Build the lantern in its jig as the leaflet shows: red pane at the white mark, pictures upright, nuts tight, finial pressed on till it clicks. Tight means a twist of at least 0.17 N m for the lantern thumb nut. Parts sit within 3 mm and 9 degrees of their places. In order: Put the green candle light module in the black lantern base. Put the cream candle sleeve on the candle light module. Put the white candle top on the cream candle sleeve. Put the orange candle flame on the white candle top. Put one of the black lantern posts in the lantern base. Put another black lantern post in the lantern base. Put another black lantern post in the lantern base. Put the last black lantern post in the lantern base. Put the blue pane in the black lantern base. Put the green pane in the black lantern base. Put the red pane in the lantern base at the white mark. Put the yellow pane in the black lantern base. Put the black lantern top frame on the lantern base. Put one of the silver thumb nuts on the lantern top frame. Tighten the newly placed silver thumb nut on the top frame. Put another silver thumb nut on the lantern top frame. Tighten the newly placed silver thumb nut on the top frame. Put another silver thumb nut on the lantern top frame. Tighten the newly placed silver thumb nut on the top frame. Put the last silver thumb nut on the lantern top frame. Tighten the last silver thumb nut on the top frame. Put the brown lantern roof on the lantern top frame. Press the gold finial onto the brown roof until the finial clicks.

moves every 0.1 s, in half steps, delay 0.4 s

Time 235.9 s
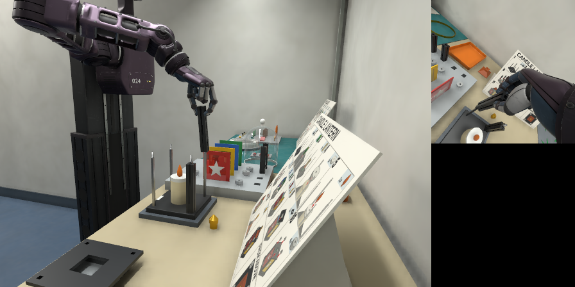C512 R494514425506600503596495473013t513526604i521551605m505551605r491536547l482535543e405459412

hold
R510508508494500509500t500513496i498494498m500494497
R518518512489500517500t500511496
R517532511491500515500t500510497i499495499m500495498
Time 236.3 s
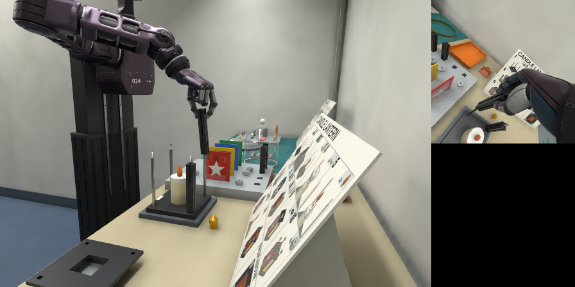C512 R494516425506600503596495473013t513526604i521551605m505551605r491536547l482535543e405460412

R507544507e523508502
R499554503e512518500
R498558501t500509498e512524500
R498558501
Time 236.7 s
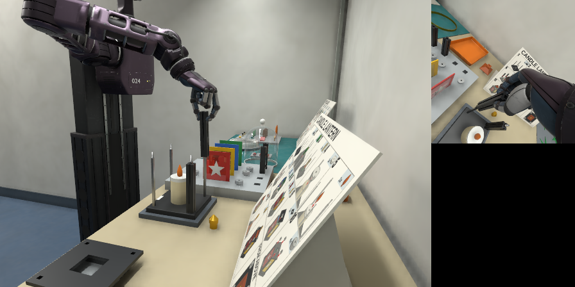C512 R496518426500600499596500473013t512525604i520551605m505551605r491536547l482535543e410459412

R499558503
R499560503i499496498m500496498
R499560503
R499552503
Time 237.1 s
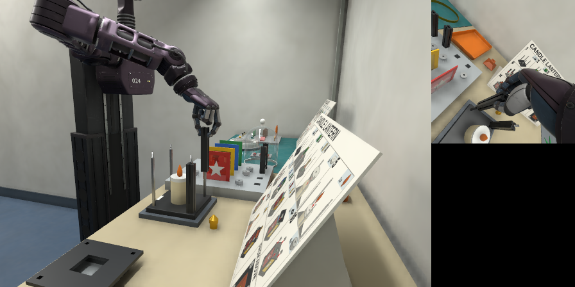C512 R496529426498600498596502473014t512525604i520551606m505551605r491536547l482535543e414462412

R499542503i499496499
R499524503
hold
hold
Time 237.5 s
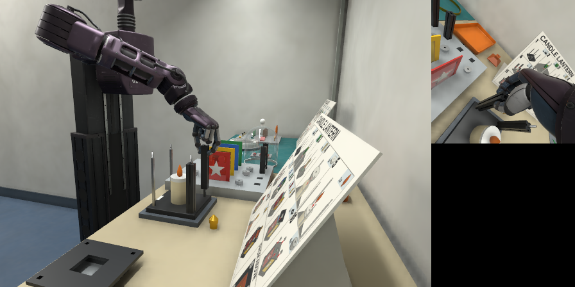C512 R496541426498600498596502473014t512525604i520551605m505551605r491536547l482535543e416469412

hold
Rt501504499i500498499m500498499
Rt500499500i500499500m500499500
Rt500498500i500502500m500502500
Rt500496500i500504500m500504500
Rt500494500i500508500m500508500r500500501l500500501
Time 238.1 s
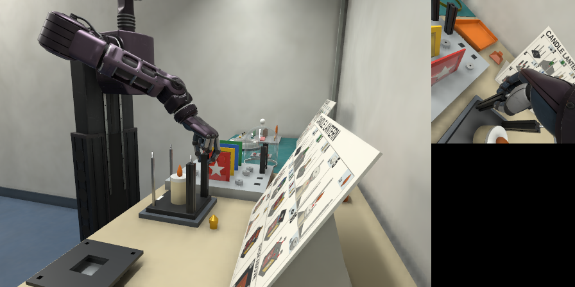C512 R496546426498600498596502473014t512525604i520552605m505551605r491536547l482535543e417472413

Rt500496500r500500503l500499504
Ri500504500m500504500r500499504
Rr500498506l500499502
R499486503l501498503
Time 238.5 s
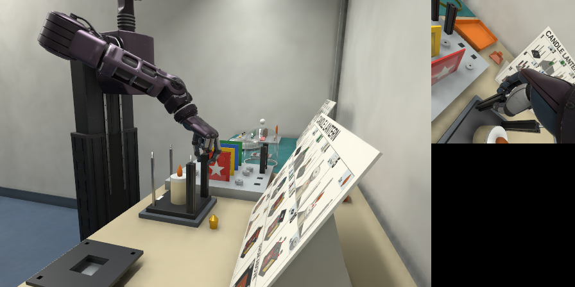C512 R496546426498600498596501473020t512522605i520555605m505554605r491536547l482535543e417472413

R501462502l501499503
R507432510r500500502l501499502
R516412521l500500501e507446503
R533412538l500500501
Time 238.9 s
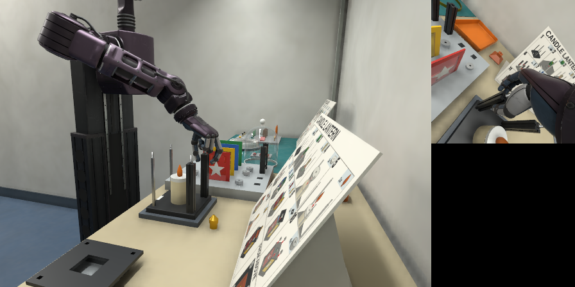C512 R496546426498600498596501473028t512519605i520560605m505560605r491535553l481533546e417472413

R553432559500502500500
R568462575
R576492579
R577512584e594508541
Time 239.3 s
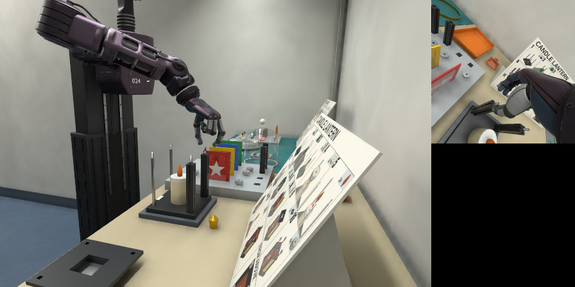C512 R499532428498600498596501473029t512519605i520560605m505560605r491534555l482532549e416466413

R577522584502502499500e595510550
R578524585
R577524584501502497500
R578524585
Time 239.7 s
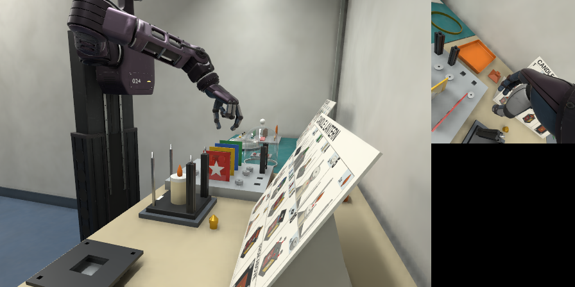C512 R512526442498600498596501472029t512519605i520560605m505560605r491534555l482532550e431461417

R577524584
R571534578501502497500e568530577
R563552571
R548568555
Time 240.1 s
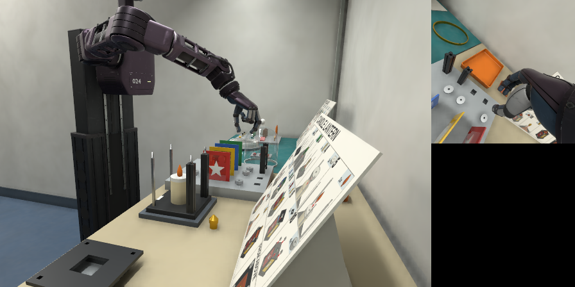C512 R528531459498600499596501471029t512519605i520560605m505560605r491534555l482532550e450465429

R528578532
R510566512
R501540502
R498518501
